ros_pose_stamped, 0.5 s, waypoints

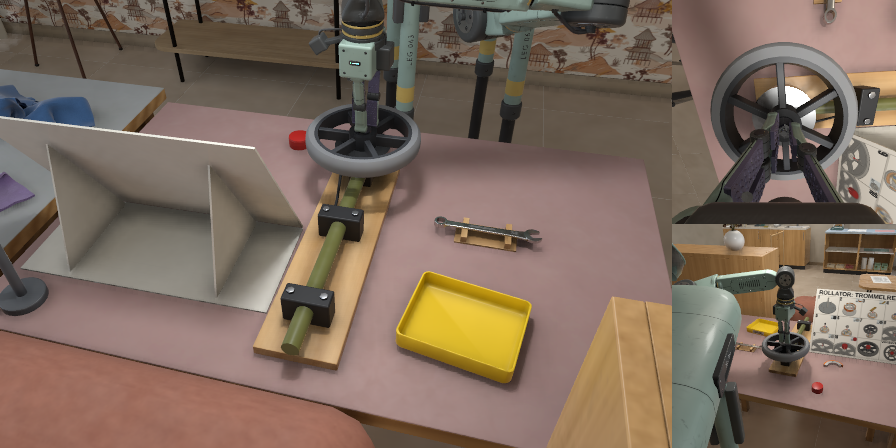R 558 -297 946, 0 1 -100, 92 -39 -1, 12. Base. Camera 1403 -389 1459, -75 4 -66, 7 100 -3
pose: {position: {x: 0.5579, y: -0.2968, z: 0.9459}, orientation: {x: -0.832, y: -0.554, z: -0.001, w: 0.004}}
gripper: {position: 0.0119}
base: {forward: 0.0000, left: 0.0000, turn_left: 0.000}

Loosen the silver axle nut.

pose: {position: {x: 0.5590, y: -0.2979, z: 0.9460}, orientation: {x: -0.413, y: -0.911, z: -0.001, w: 0.000}}
gripper: {position: 0.0000}
